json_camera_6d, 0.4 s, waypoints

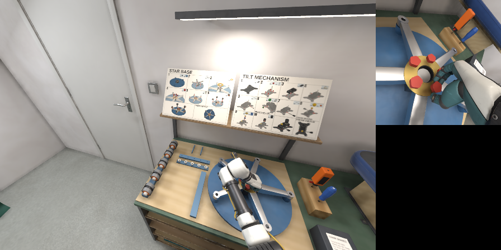R 333 343 731, -1 82 58, 100 -2 4, 27, tips 15 26 124, 24 68 125, 6 68 125, -10 43 56, -22 42 51. Base. Head -13 35. Camera 817, 0 -81 -58
{"arm": {"position": [0.333, 0.343, 0.731], "rotation": [-0.043, -0.577, 0.816, 0.999, -0.019, 0.039], "gripper": 0.027, "thumb": [0.015, 0.026, 0.124], "index": [0.024, 0.068, 0.125], "middle": [0.006, 0.068, 0.125], "ring": [-0.010, 0.043, 0.056], "little": [-0.022, 0.042, 0.051]}, "base": [0.000, 0.000, 0.000], "head": [-0.222, 0.614]}

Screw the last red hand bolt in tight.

{"arm": {"position": [0.333, 0.343, 0.730], "rotation": [-0.774, -0.372, 0.513, 0.633, -0.451, 0.629], "gripper": 0.029, "thumb": [0.015, 0.026, 0.124], "index": [0.024, 0.068, 0.125], "middle": [0.006, 0.069, 0.125], "ring": [-0.010, 0.042, 0.058], "little": [-0.022, 0.041, 0.052]}, "base": [0.000, 0.000, 0.001], "head": [-0.222, 0.614]}
